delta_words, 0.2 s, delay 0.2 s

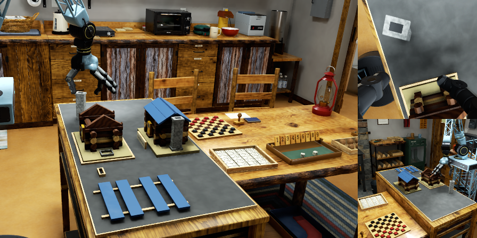R -383 512 1634, 0 99 17, 100 -1 7, 77, tips 0 -58 176, 30 124 157, 0 43 178, -30 124 157. Camera 1564, 2 36 93, 100 -7 0

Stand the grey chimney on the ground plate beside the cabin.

R left 23 up 1 away 38 cw 5 close 15t500510500i500500500m500496500r500500500
